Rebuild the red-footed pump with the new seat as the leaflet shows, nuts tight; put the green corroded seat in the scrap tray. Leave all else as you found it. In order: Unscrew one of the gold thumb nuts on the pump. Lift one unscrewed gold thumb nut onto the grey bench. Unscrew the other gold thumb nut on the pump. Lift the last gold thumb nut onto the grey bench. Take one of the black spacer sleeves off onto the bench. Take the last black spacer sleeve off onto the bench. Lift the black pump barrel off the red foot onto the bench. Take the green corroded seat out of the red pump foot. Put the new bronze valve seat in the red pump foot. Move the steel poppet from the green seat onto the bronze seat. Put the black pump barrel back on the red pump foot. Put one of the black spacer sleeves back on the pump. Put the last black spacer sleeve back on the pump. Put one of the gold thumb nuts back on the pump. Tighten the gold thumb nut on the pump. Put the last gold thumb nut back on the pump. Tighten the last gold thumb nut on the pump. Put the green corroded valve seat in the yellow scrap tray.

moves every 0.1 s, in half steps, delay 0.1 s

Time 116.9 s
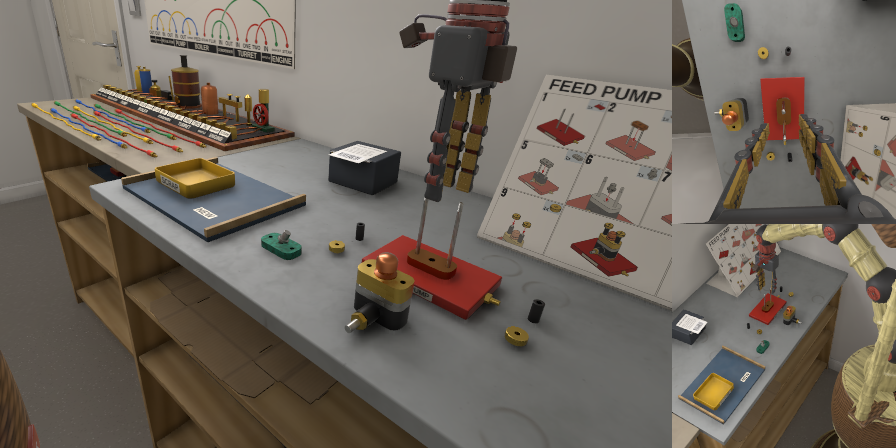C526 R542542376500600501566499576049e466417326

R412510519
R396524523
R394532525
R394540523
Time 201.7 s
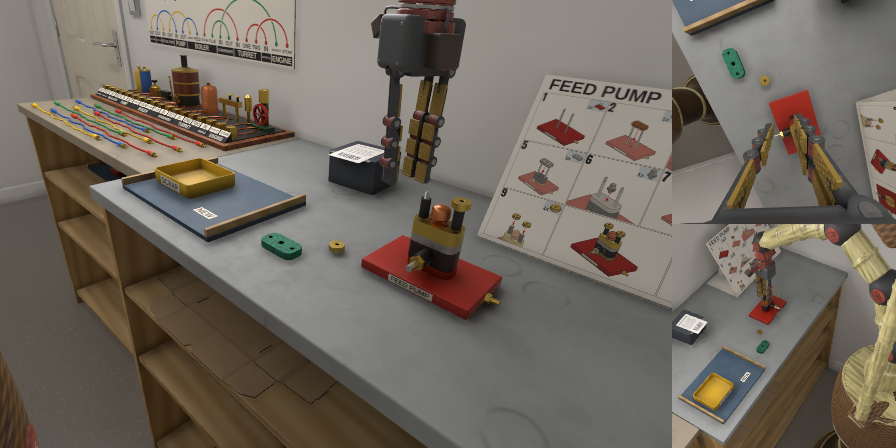C526 R528542381499600500579501561033e459413327

R446524523500388500500
R448532522500388500500
R448548520500388502500
R450562522502390502500
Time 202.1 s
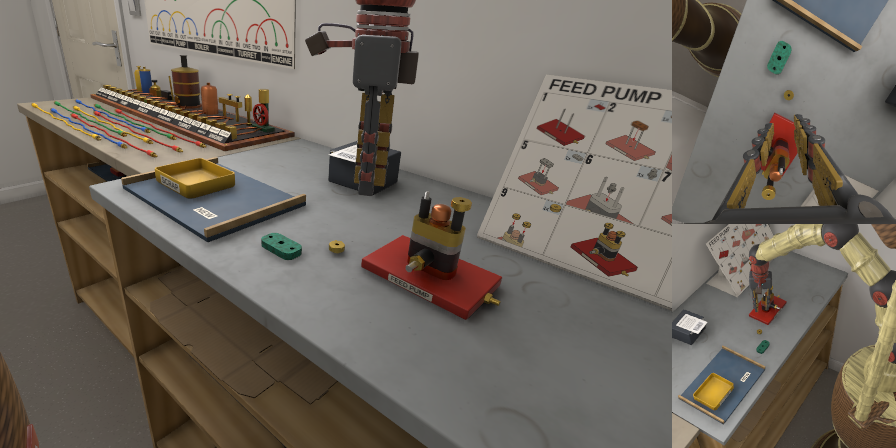C526 R517548387500600500509500600033e456413330

R458584517502408502500
R467592512500432500500
R483576506500460500500
R492548501502484500500
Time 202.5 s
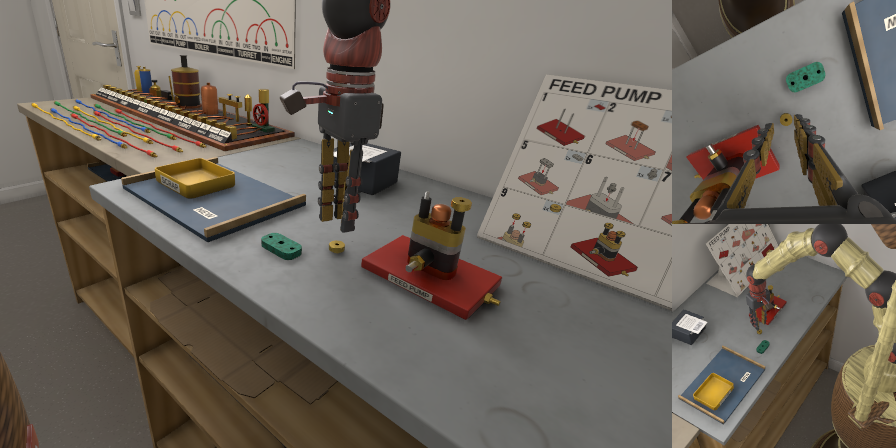C526 R509566390499600499451500587033e457420338

R498518496
R497502494502500500500
hold
hold
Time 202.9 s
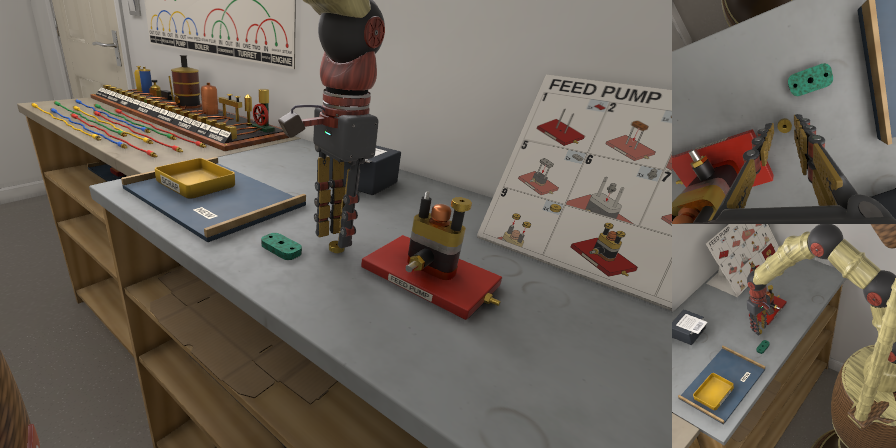C526 R508571390499600500447499585033e459423340

hold
hold
R500506500
R502514500
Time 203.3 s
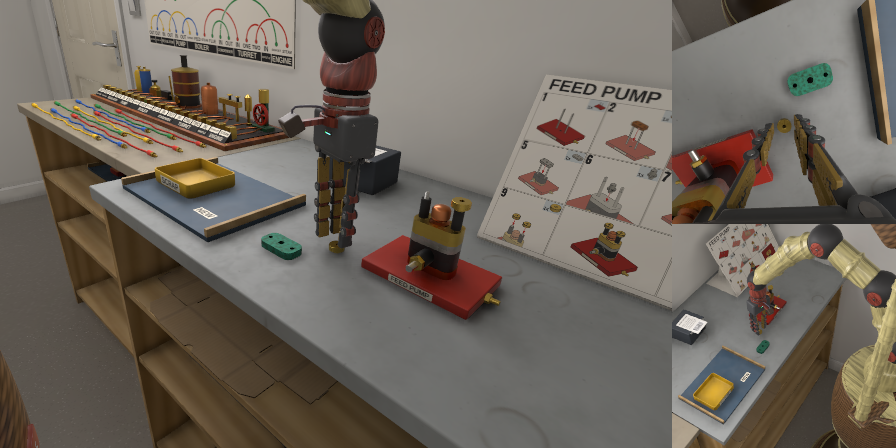C526 R509571391499600500447499585033e459424340

R502520500
R500516500
R498510496
hold
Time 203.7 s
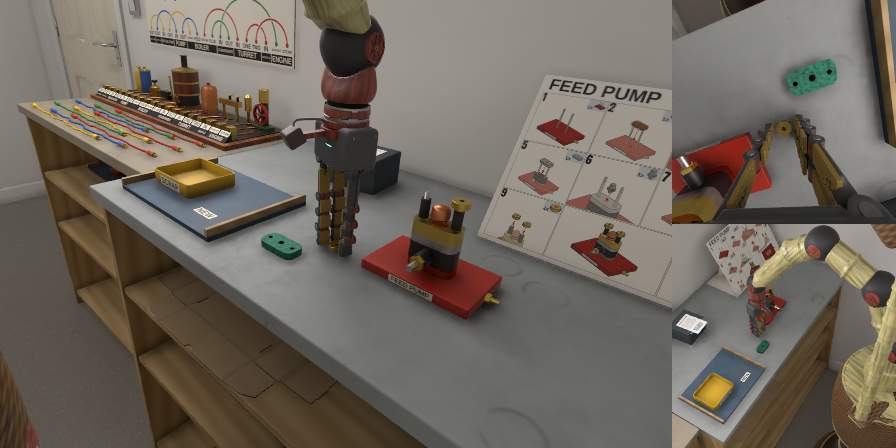C526 R509575391499600500448499585033e460426341

hold
R500494498500500500467
hold
hold
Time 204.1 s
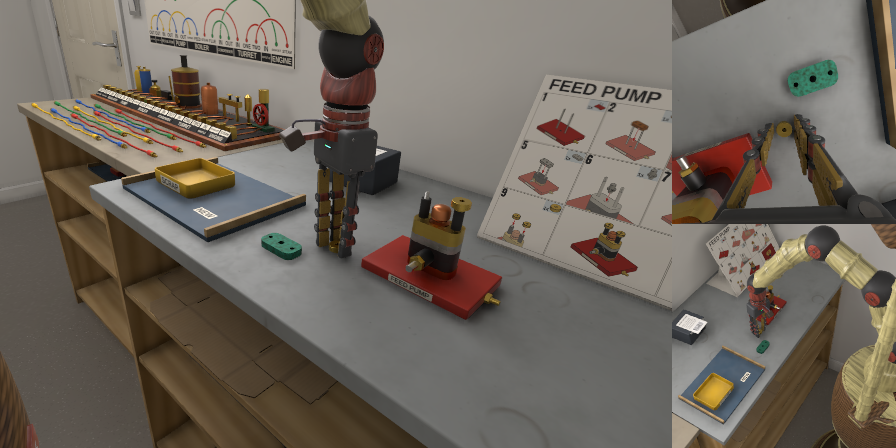C526 R509575391499600500448500585033e461427341

hold
hold
hold
hold
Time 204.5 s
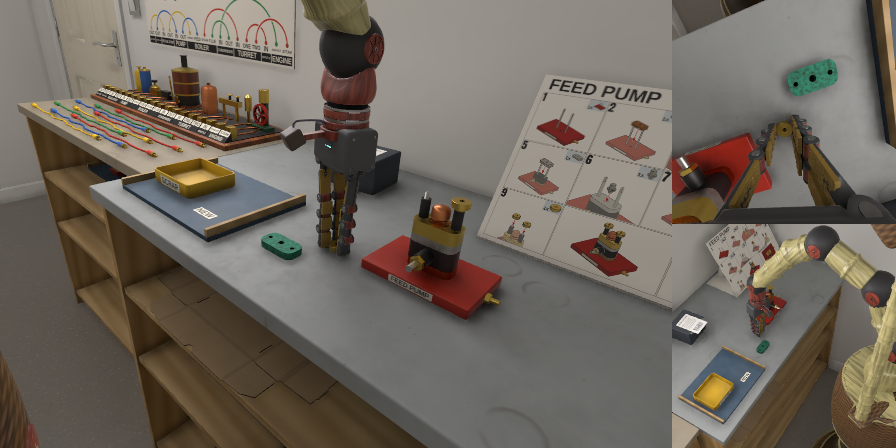C526 R509575391499600500448500585023e461427341

hold
hold
hold
hold
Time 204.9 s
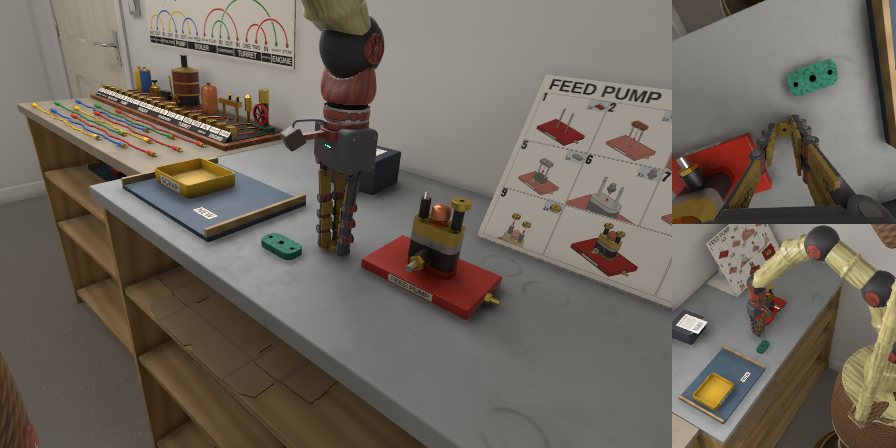C526 R509575391499600500448500585022e461427341

hold
R500484498
R500468498500496500500
R507442495502474500500
R517426490500448500500
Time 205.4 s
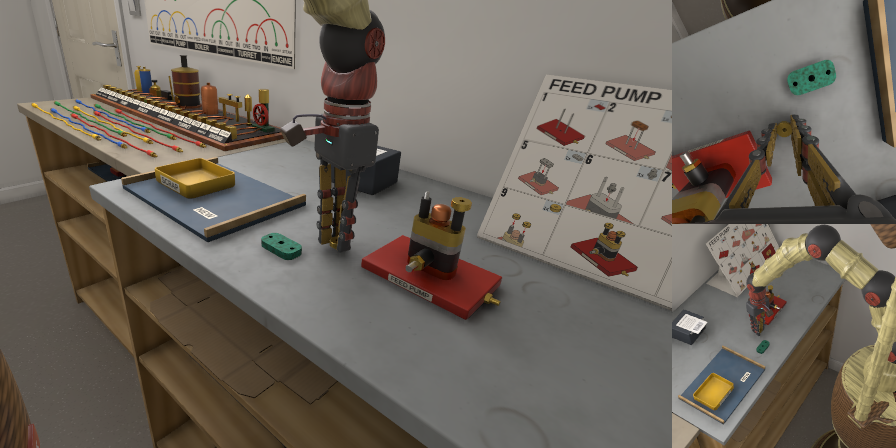C526 R509573391499600500447500585022e460425341

R529422486500422500500
R532434484498406500500
R536442483500398500500
R536448483500394500500
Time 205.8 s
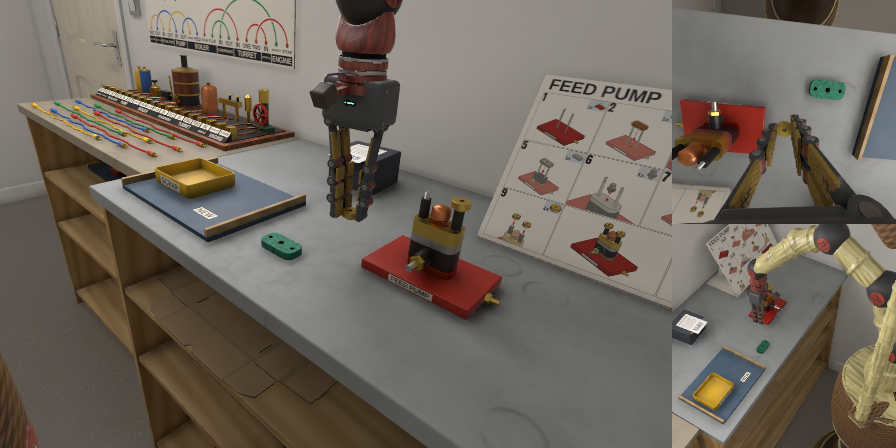C526 R514558389499600500412499547022e458418335

R536452483500394498500
R534454484500394498500
R534458484500394500500
R534458484500396500500
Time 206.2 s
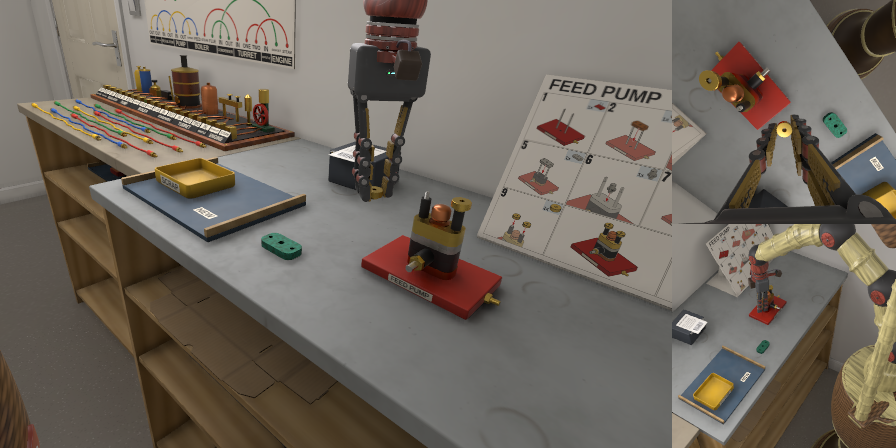C526 R522549386499600500404499472022e458415331

R534462484500396500500
R534464484500394498500
R534468484500394498500
R535472486500396500500
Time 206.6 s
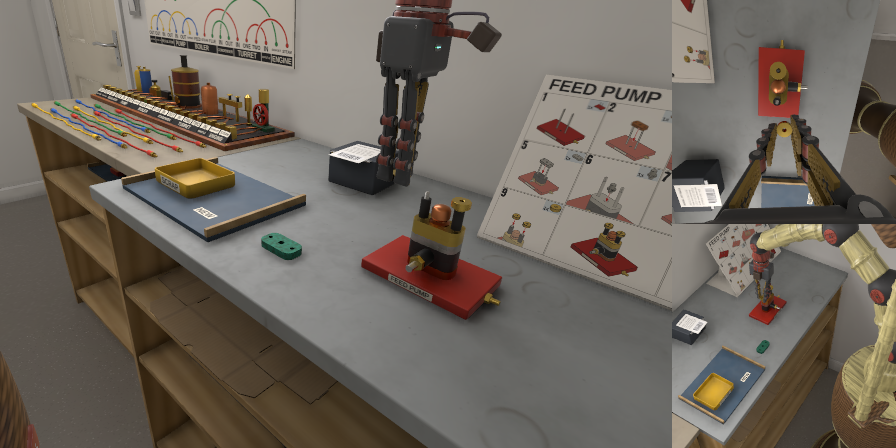C526 R529541383499600500451500413022e460414328

R535484486500398500500
R533496486500406500500
R521510489500434500500
R509516493500466498500
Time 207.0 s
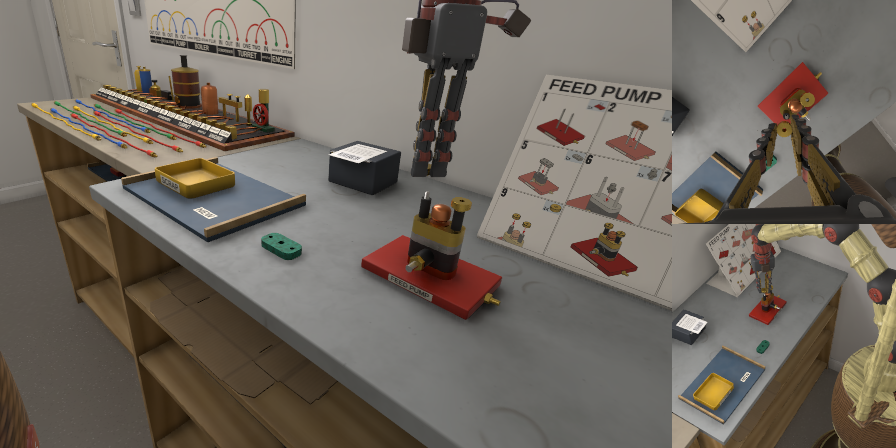C526 R537538381499600500522500402022e463415327

R501512496500488498500
hold
hold
hold
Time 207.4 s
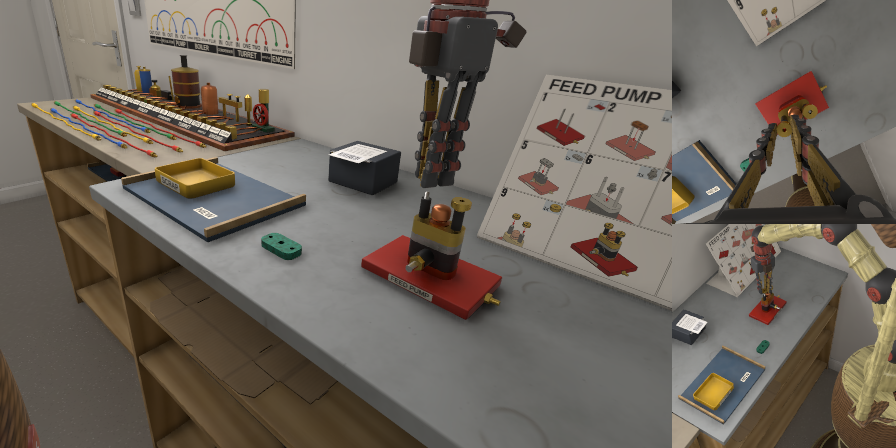C526 R538541380499600500537500407022e465417328

R500504496
R501510496
R500512498
R500510498
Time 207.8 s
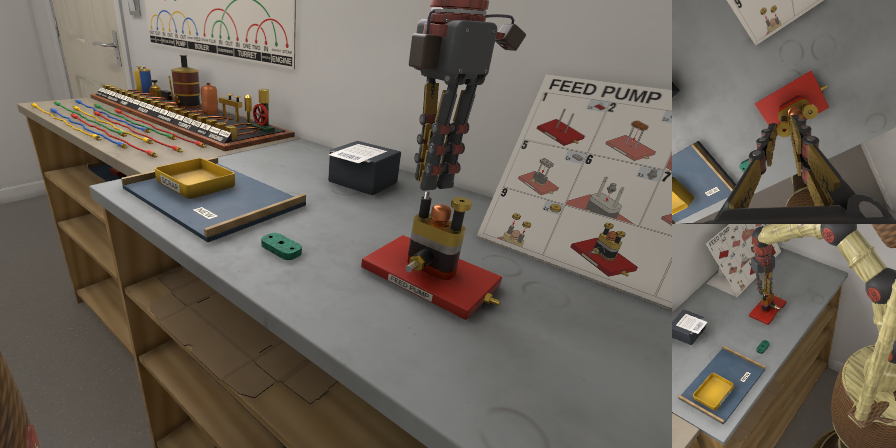C526 R538542380499600500536500407022e465418328

R498508498
R500508496
hold
hold
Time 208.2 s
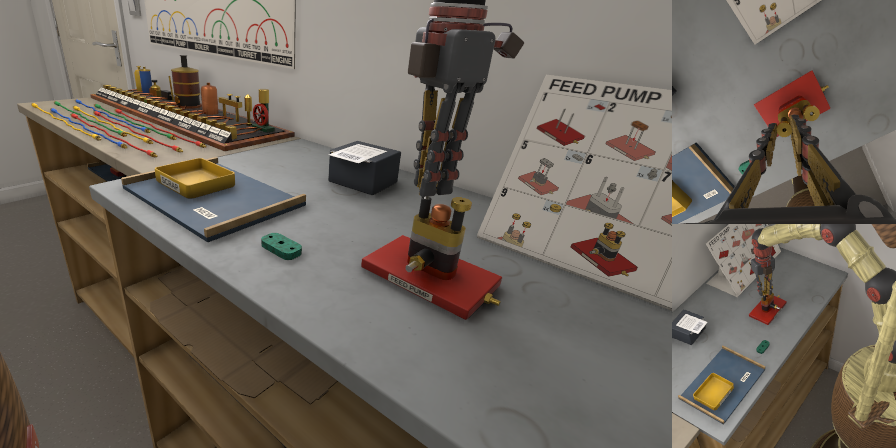C526 R538545380499600500536500407022e466419329

hold
R500498498502522500500
R500498498502548500500
R500498498502574500500
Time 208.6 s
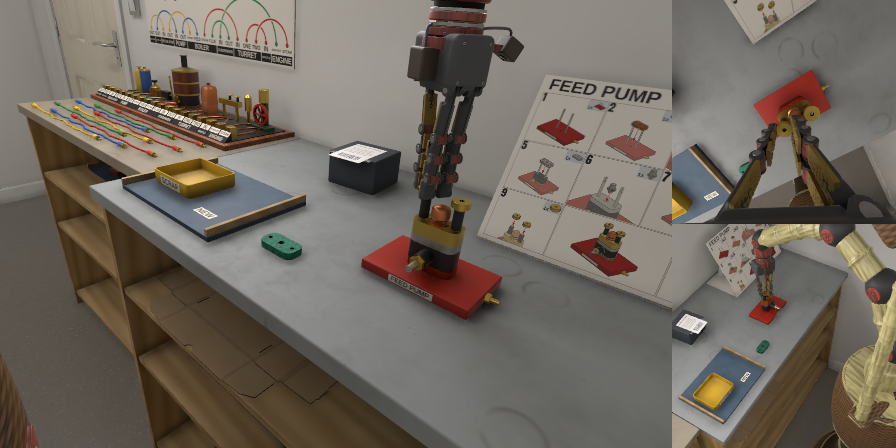C526 R538545380499600500531500405022e466419329

R500498498500594500500
R500498498500606500500
R500498498502608500500
R500498498502608498500
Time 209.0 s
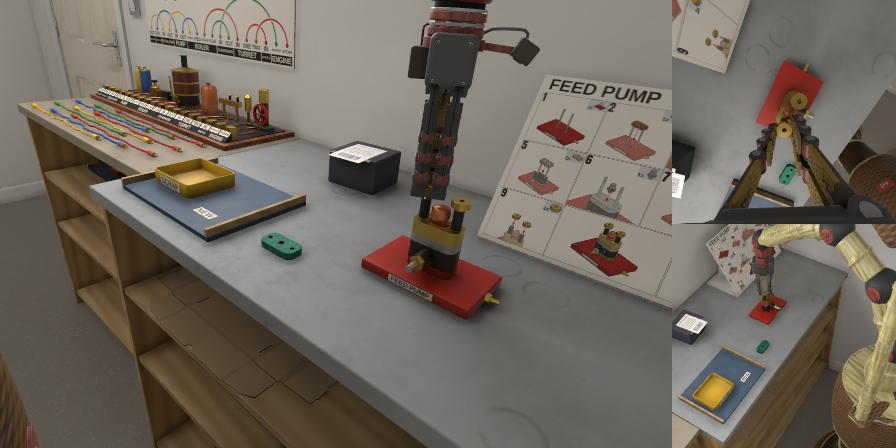C526 R538545380499600500469499405022e466419329

R500496498500606500500
R500496498500606500500
R500496500502608500500
R500496500502608500500
